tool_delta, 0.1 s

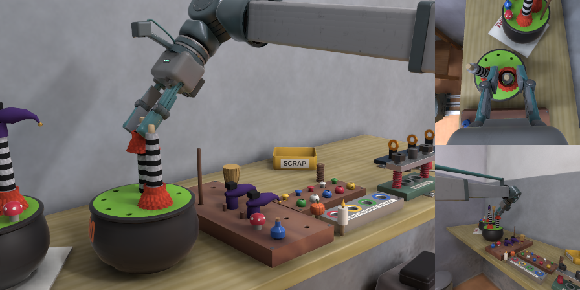R -126 160 772, -54 73 -42, -61 1 79, 32. Camera 1152, -1 24 97, 100 3 0

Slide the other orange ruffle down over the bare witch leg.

R471500531500500500494
